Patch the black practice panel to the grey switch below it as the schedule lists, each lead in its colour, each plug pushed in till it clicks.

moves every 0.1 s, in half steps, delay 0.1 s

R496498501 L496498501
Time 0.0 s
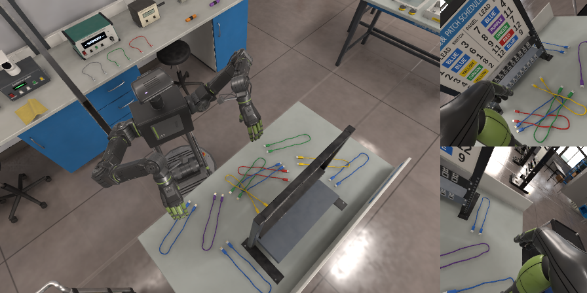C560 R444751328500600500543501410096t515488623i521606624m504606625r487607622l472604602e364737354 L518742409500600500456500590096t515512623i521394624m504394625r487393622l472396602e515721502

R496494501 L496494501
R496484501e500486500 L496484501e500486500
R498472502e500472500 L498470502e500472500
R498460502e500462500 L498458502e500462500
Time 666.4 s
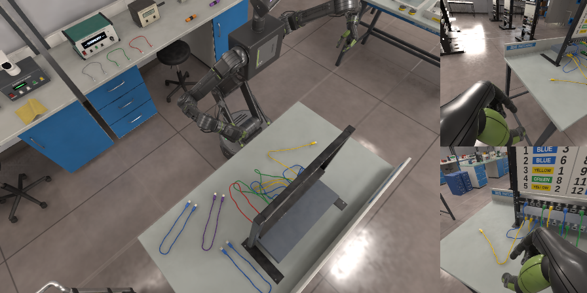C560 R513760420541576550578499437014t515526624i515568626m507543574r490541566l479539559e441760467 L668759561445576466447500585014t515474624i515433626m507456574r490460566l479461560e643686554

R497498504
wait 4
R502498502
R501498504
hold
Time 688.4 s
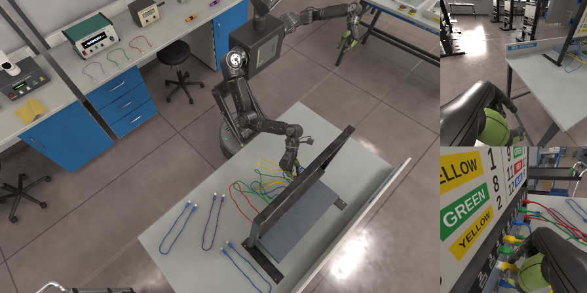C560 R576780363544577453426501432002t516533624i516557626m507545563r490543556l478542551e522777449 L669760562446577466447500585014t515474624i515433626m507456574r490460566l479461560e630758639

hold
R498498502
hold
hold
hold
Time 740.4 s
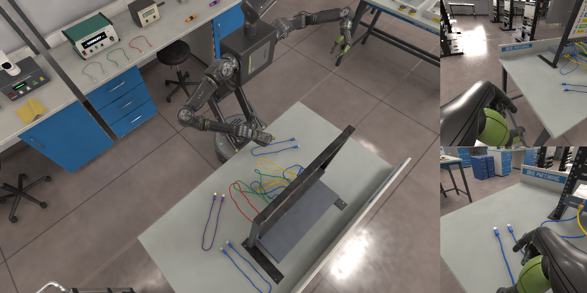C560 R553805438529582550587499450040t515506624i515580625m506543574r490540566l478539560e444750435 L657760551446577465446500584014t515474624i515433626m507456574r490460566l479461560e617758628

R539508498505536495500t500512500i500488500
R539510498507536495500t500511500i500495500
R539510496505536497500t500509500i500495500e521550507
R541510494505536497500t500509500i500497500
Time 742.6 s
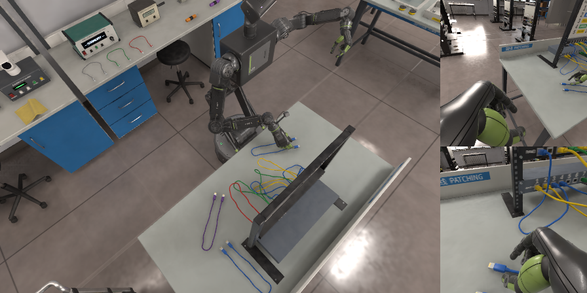C560 R590820433564576510515500401014t515526624i515567626m506543575r490540566l479539560e479797455 L657760551446577465446500584014t515474624i515433626m507456574r490460566l479461560e617758628

R529526498500494502500
R520526499
R508522499
R500516500
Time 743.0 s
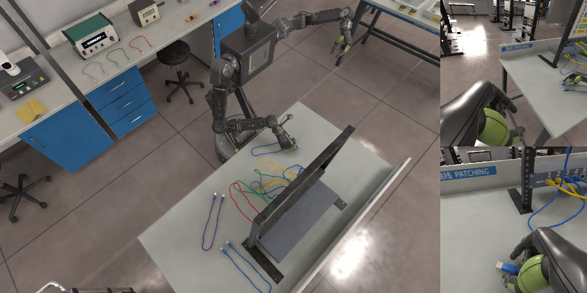C560 R595826433563577511518500402014t515526624i515567626m506543575r490540566l479539560e483798456 L657760551446577465446500584014t515474624i515433626m507456574r490460566l479461560e617758628

R498510502
R496506499
hold
hold
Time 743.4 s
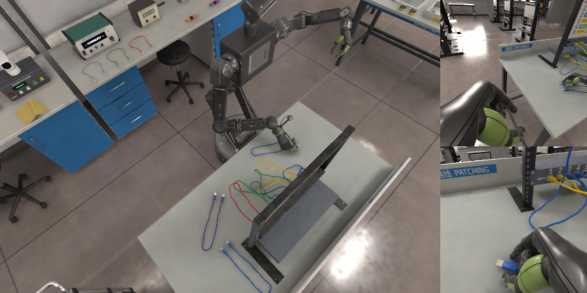C560 R595827433563577511518500402014t516527624i515567626m506543575r490540566l479539560e483798456 L657760552446577465446500584014t515474624i515433626m507456574r490460566l479461560e617758628

R496500499502500500500t499499500i499500499
R494494499t499505500i500494499
hold
Ri500496500
Rt500504500i500497500
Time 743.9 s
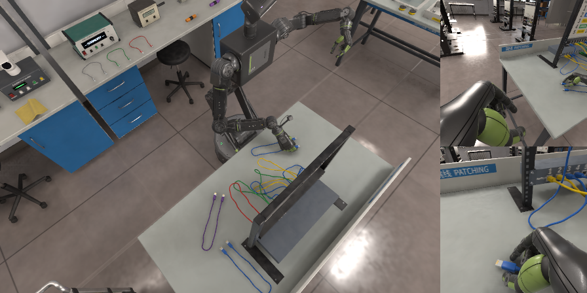C560 R595827433563577512518501402007t515530624i515562625m506543575r490540566l479539560e483798456 L657760551446577465446500584014t515474624i515433626m507456574r490460566l479461560e617758628

Rt500504500i500497500
Rt500504500i500496500
Rt500504500i500496500
Rt500503499i500498499m500500499r500500499
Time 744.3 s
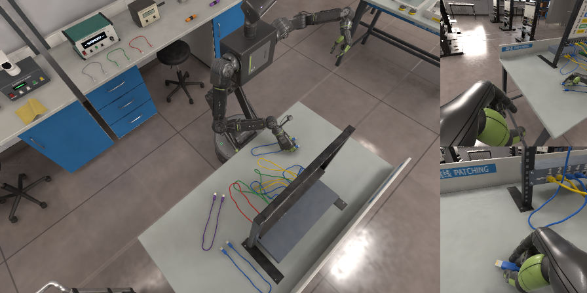C560 R595826433563577512518501402003t515534625i516560626m506543575r490540566l479539560e483798456 L657760551446577465446500584014t515474624i515433626m507456574r490460566l479461560e617758628

Rt501506498i501494498m500500497r500500497l500500497
Rl501500497
Rt501508498i501493498m500500497r500500497
R498502500m500500497r500500497l501501498
R498506500m500500497l500500498
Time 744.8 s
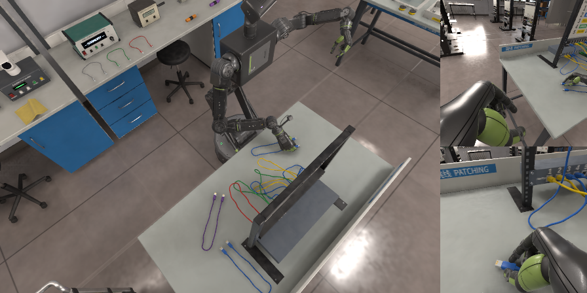C560 R595827433563577512518501402002t515535624i516559625m506544571r490540562l479539557e483798456 L657760551446577465446500584014t515474624i515433626m507456574r490460566l479461560e617758628

R498510500m500500497r500500497l500500498
R496512499t500507498m500500497r500500497l500500498
hold
R498512500m500500497r500501498l500501498
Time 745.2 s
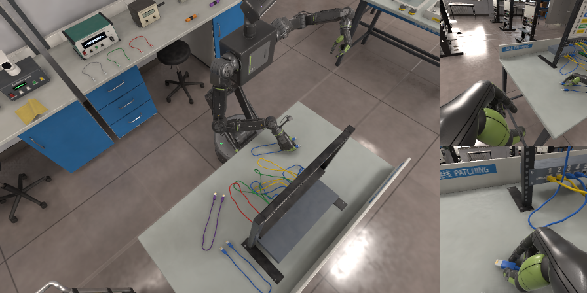C560 R595827433564576512518500402002t516535624i516559625m506544566r490541559l479540553e483798456 L657760552446577465446500584014t515474624i515433626m507456574r490460566l479461560e617758628

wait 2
R498506500t499511497i502489497m500501499r500501499
R498502500t500516494i503484494m500501499l500501499
R498502500i503483494m500501498
Rt499517494r499501499l500501499
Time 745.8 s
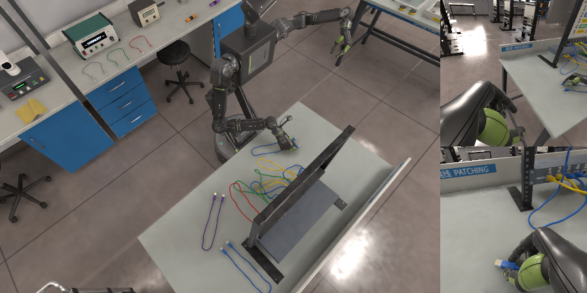C560 R595827433563577512518501402002t516535624i517559625m507545565r490542557l478541552e483798456 L657760551446577465446500584014t515474624i515433626m507456574r490460566l479461560e617758628

hold
hold
R498494500
R498484500e501492490
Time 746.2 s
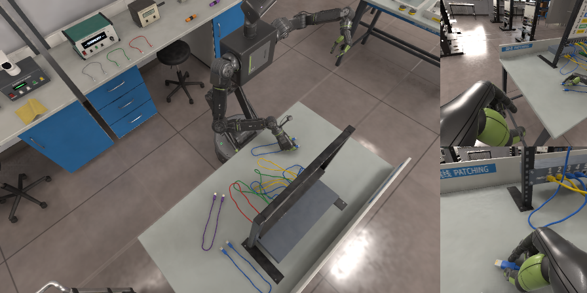C560 R595827433563577512518501402001t515536624i517559625m507545564r490542557l478542552e483798456 L657760551446577465446500584014t515474624i515433626m507456574r490460566l479461560e617758628

R496464497t502516495m500500499r500501499e502490484
R493450495500504500500e502492486
R481446489500514500500e501496492
R468444481500522500500
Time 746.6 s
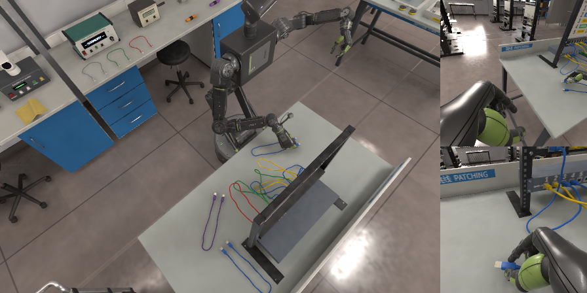C560 R593818431564577509513501401001t514536624i517559625m507545563r490543556l478542551e483796454 L657760551446577465446500584014t515474624i515433626m507456574r490460566l479461560e617758628

R459446476500530500500
R454450469498534500500
R451452466498536500500
R447454464500536500500
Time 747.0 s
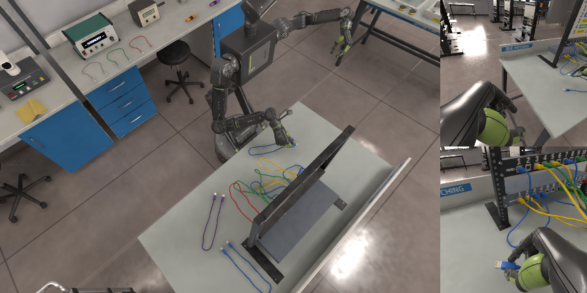C560 R584807425564577493489500401001t514536624i517559625m507545563r490543556l478542551e483797455 L657760551446577465446500584014t515474624i515433626m507456574r490460566l479461560e617758628

R440458458500536500500t504516494e497496493
R433460449500534502500e490490486
R426462442500534502500e484488485
R424464442500532500500e482488487
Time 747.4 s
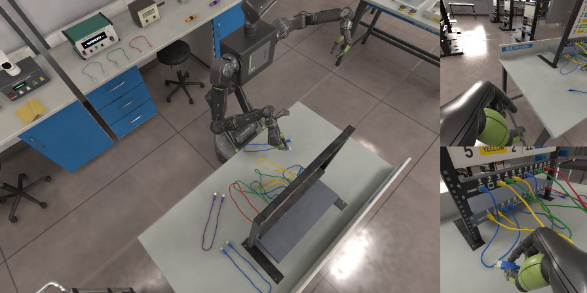C560 R569798414560577477464500407001t515536624i517559625m507545563r490543556l478542551e480795453 L657760551446577465446500584014t515474624i515433626m507456574r490460566l479461560e617758628

R424466440500532500500e482488487
R426468438500532500500e484486483
R429474435500530500500e484484483
R434484429500528502500e484484485
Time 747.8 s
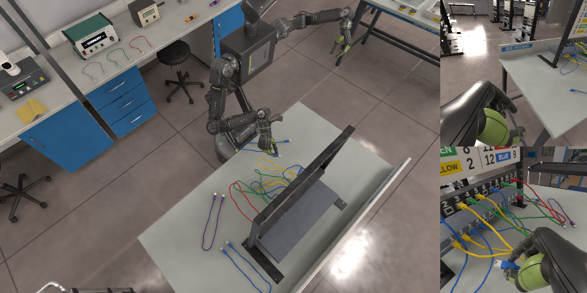C560 R554792400553577464444501417001t516536624i517559625m507545563r490543556l478542551e476792449 L657760551446577465446500584014t515474624i515433626m507456574r490460566l479461560e617758628

R437492422500528502500e484484485
R444498419500526500500e488484484
R460506417498520500500
R482516418498514500500
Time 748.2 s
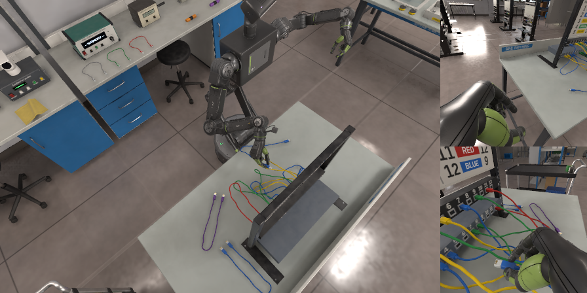C560 R542792382546577455430500429001t516536624i517559625m507545563r490543556l478542551e473789446 L657760551446577465446500584014t515474624i515433626m507456574r490460566l479461560e617758628

R510526421500508500500
R532534424500504500500
R542534434
R545530442e551488481
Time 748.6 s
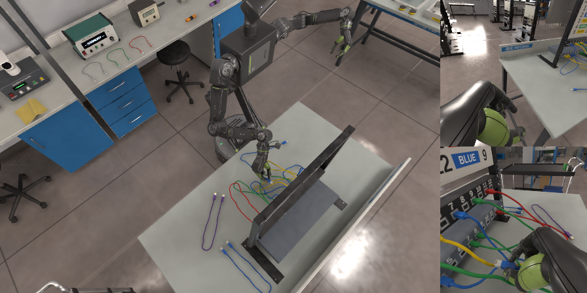C560 R547798366544577454427500432001t516536624i517559625m507545563r490543556l478542551e482788443 L657760551446577465446500584014t515474624i515433626m507456574r490460566l479461560e617758628

R546524450t501517494
R543520454
R543518458
R538516463
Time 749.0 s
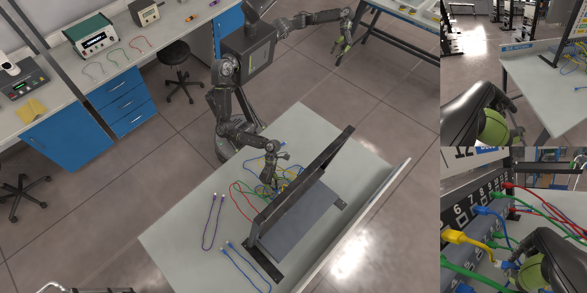C560 R556803355544577454427500432001t515536624i517559625m507545563r490543556l478542551e494785440 L657760551446577465446500584014t515474624i515433626m507456574r490460566l479461560e617758628

R527512472
R515506482
R505502493
R500500498
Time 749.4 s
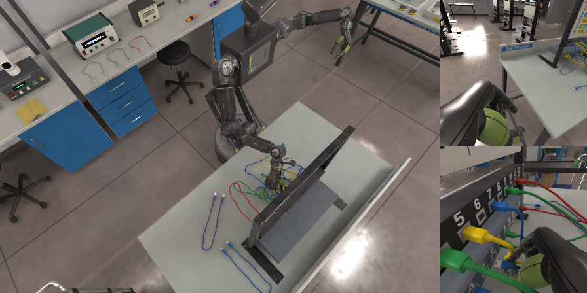C560 R561805351544577453427500432001t515536624i517559625m507545563r490543556l478542551e499783438 L657760551446577465446500584014t515474624i515433626m507456574r490460566l479461560e617758628

hold
hold
hold
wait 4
R493498491507506497500
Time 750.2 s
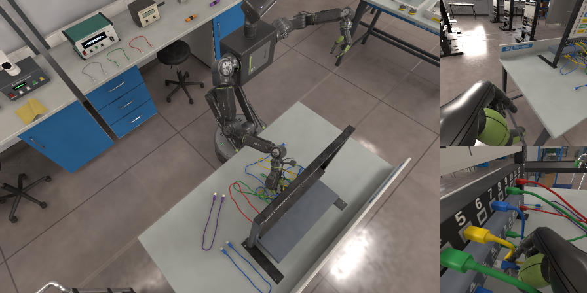C560 R561805351544577453427500432001t515536624i517559625m507545563r490543556l478542551e499783438 L657760551446577465446500584014t515474624i515433626m507456574r490460566l479461560e617758628

R488496484511512494500
R490498484509510495500
R494498489505506497500
hold
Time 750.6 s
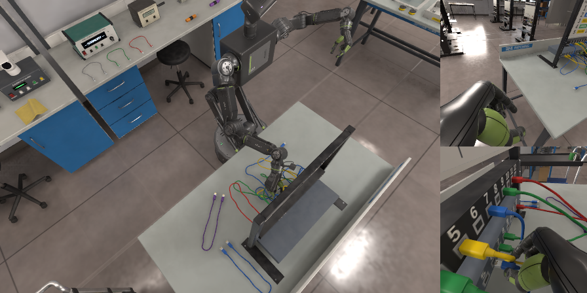C560 R559805348543578455423507437001t515536624i517559625m507545563r490543556l478542551e502781437 L657760551446577465446500584014t515474624i515433626m507456574r490460566l479461560e617758628

hold
R498500498
hold
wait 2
R498498498
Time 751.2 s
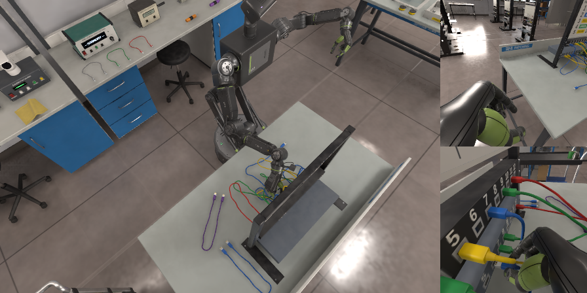C560 R559805348543578455423507437001t515536624i517559625m507545563r490543556l478542551e503780437 L657760551446577465446500584014t515474624i515433626m507456574r490460566l479461560e617758628

R499498496
R501498494
R503500492
R503500492
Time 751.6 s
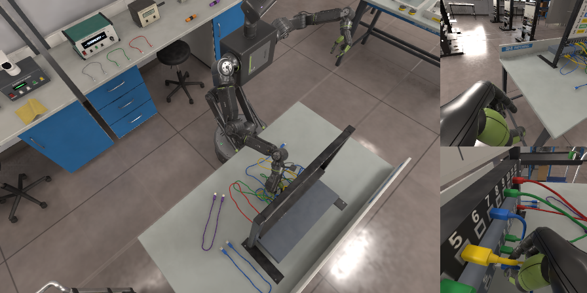C560 R560805346544578455423507437001t515536624i517559625m507545563r490543556l478542551e504780436 L657760551446577465446500584014t515474624i515433626m507456574r490460566l479461560e617758628

hold
R500500498
hold
hold
hold
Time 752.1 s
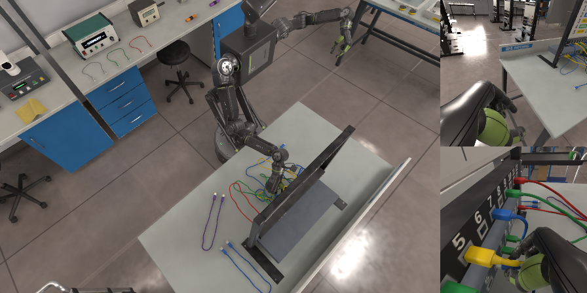C560 R560805346543578455422507437001t514536624i517559625m507545563r490543556l478542551e504779436 L657760551446577465446500584014t515474624i515433626m507456574r490460566l479461560e617758628

hold
R498502500
R496504501
R498502502
R498498500
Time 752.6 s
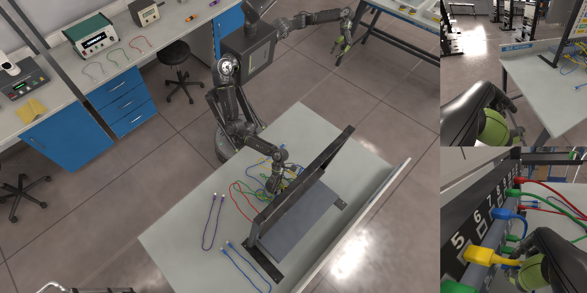C560 R560805346543578455423507437001t515536624i517559625m507545563r490543556l478542551e504780436 L657760551446577465446500584014t515474624i515433626m507456574r490460566l479461560e617758628

R500496500
R500496500
hold
R498502498
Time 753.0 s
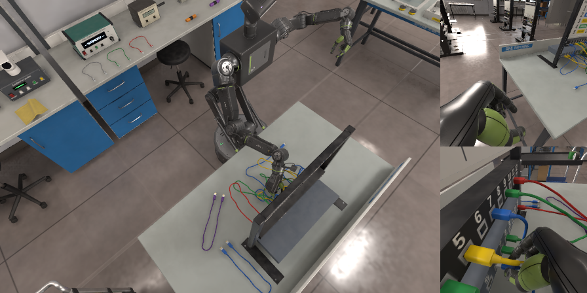C560 R560804346543578455422507437001t515536624i517559625m507545563r490543556l478542551e504779436 L657760551446577465446500584014t515474624i515433626m507456574r490460566l479461560e617758628

R498502498
R500500498
hold
hold
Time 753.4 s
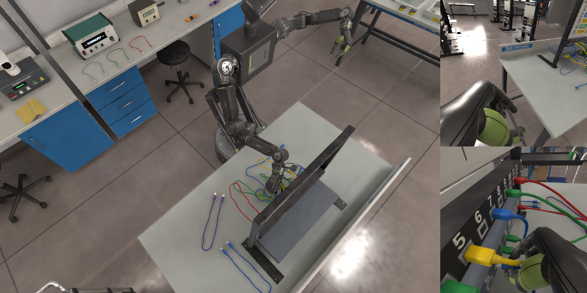C560 R560805346543578455422507437001t514536624i517559625m507545563r490543556l478542551e504779436 L657760551446577465446500584014t515474624i515433626m507456574r490460566l479461560e617758628

R503502496
R505502495
R505500495
R505500495
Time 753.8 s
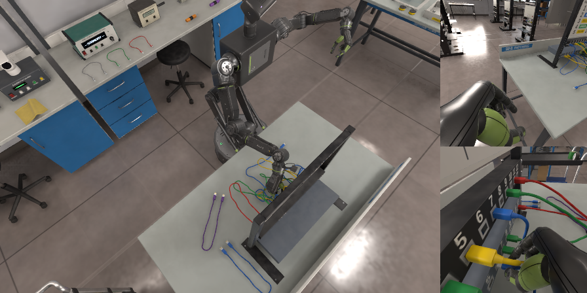C560 R561805346543578455422507437001t514536624i517559625m507545563r490543556l478542551e505779436 L657760552446577465446500584014t515474624i515433626m507456574r490460566l479461560e617758628

hold
R505500497
hold
hold
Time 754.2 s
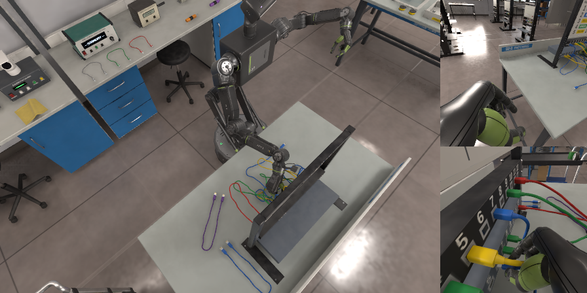C560 R561805346543578455422507437001t514536624i517559625m507545563r490543556l478542551e505779436 L657760552446577465446500584014t515474624i515433626m507456574r490460566l479461560e617758628

R509500497t504525490i503475489m500500501
R515502496t505531485i505469484
R517502496t505532485i505468483
R519500497
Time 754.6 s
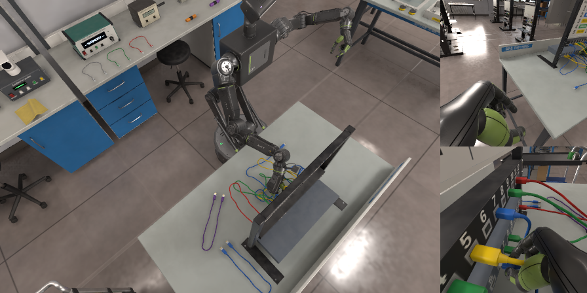C560 R562805346543578454422507438000t513537624i516559625m507545563r490543556l478542551e507778436 L657760551446577465446500584014t515474624i515433626m507456574r490460566l479461560e617758628

R521502495m500500499
R525502494
R528504492
R528504490
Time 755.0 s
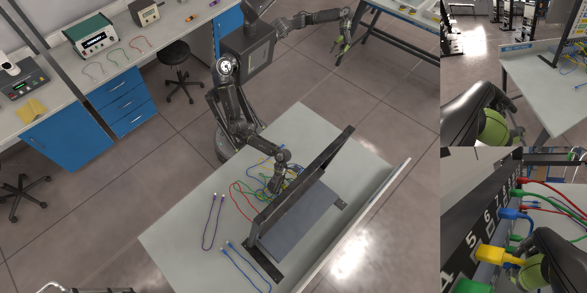C560 R563804345542578454421506438000t512538623i516560625m507545563r490543556l478542551e509777436 L656759552446577465446500584014t515474624i515433626m507456574r490460566l479461560e617758628

R528504490
R528504490
hold
hold
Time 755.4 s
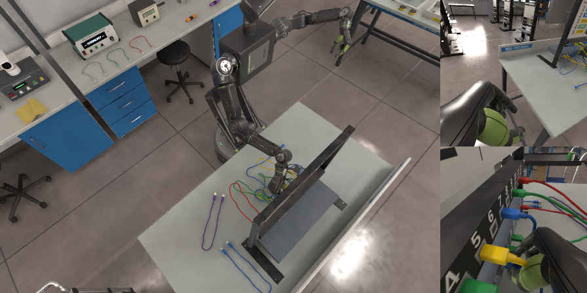C560 R563804345542578454421506439000t510539623i515561626m507545563r490543556l478542551e510776436 L656759552446577465446500584014t515474624i515433626m507456574r490460566l479461560e617758628

hold
R526504492
hold
R528508492
R528510490
R525508494
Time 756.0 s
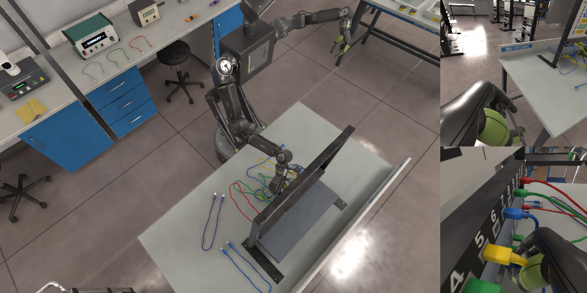C560 R564804344542578454421506439000t510540623i515561626m507545563r490543556l478542551e511776435 L656759552446577465446500584014t515474624i515433626m507456574r490460566l479461560e617758628

hold
hold
R515506496
R509504497
R500504498
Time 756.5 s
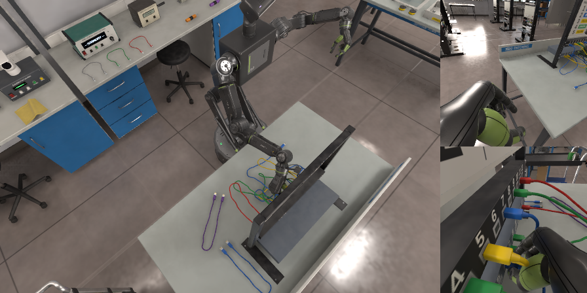C560 R564804344543578454422506438000t510539623i515561626m507545563r490543556l478542551e509777436 L657759552446577465446500584014t515474624i515433626m507456574r490460566l479461560e617758628

R496502501e484502496
R496502501
R498502500
hold
